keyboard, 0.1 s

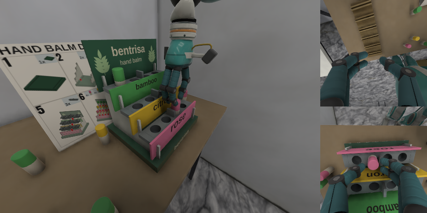R 48 153 283, -2 100 -7, -62 -6 -78, 33, tips 0 -28 146, 12 22 147, -12 23 147. L -427 -50 -148, -1 100 -1, 85 1 52, 26, tips 0 22 145, 12 -21 146, -12 -21 147. Base. Head -30 33. Camera 292, 0 55 84, 100 0 0

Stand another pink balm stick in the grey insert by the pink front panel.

R> a1 r10 s1 z15
